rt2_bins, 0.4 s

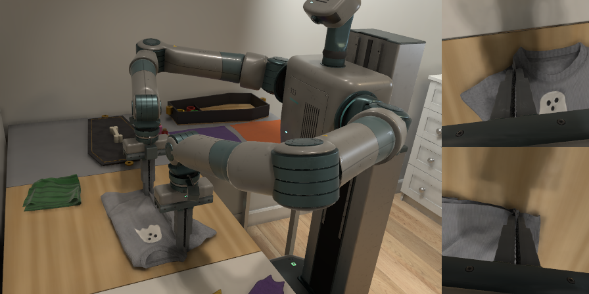R 544 -137 776, 0 0 -100, -100 -4 0, 3. L 529 137 776, 0 0 -100, 100 4 0, 4. Base. Camera 804 915 1423, -38 -82 -42, -92 40 6

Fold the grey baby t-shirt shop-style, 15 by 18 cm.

0 139 128 149 128 128 128 255 138 128 149 128 128 129 255 128 128 128
